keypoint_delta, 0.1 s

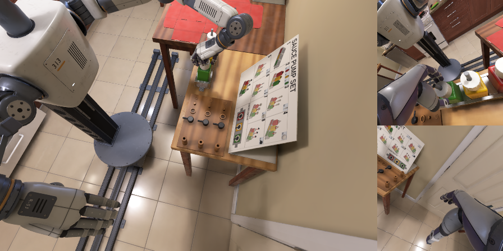R -229 433 13, 0 100 0, 97 0 -23, 96, tips 15 -12 123, 21 106 124, 4 106 125, -13 107 122, -28 104 102. L 49 641 575, -1 100 4, 100 1 -2, 48, tips 14 -14 124, 24 -77 126, 6 -77 125, -10 -42 57, -22 -41 52. Base. Camera 1626, -3 92 40, 100 3 0

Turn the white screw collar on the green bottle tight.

R500500501t500500500 L502500503492500531500500460t501500500i499497500m500497500r500502506l501501505 B500500500
